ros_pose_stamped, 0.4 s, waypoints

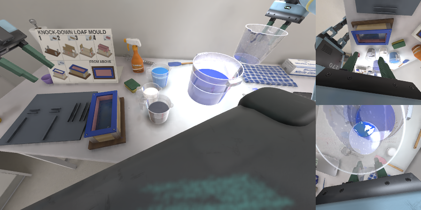R 391 -685 294, -4 21 -98, 100 8 -2, 35. L 541 160 300, -28 -45 -85, 84 -54 1, 59. Base. Head -26 52. Camera 121 -32 504, 56 -27 -78, -44 -90 0
right_pose: {position: {x: 0.3912, y: -0.6846, z: 0.2936}, orientation: {x: -0.674, y: -0.730, z: -0.067, w: 0.086}}
right_gripper: {position: 0.0352}
left_pose: {position: {x: 0.5406, y: 0.1597, z: 0.2997}, orientation: {x: 0.843, y: 0.462, z: -0.241, w: 0.137}}
left_gripper: {position: 0.0590}
base: {forward: 0.0000, left: 0.0000, turn_left: 0.000}
head: {pan: -0.450, tilt: 0.902}

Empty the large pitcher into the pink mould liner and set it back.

right_pose: {position: {x: 0.3913, y: -0.6853, z: 0.2939}, orientation: {x: -0.677, y: -0.728, z: -0.069, w: 0.085}}
right_gripper: {position: 0.0255}
left_pose: {position: {x: 0.5408, y: 0.1595, z: 0.2989}, orientation: {x: 0.841, y: 0.464, z: -0.242, w: 0.137}}
base: {forward: -0.0296, left: -0.0622, turn_left: -0.061}
head: {pan: -0.449, tilt: 0.902}
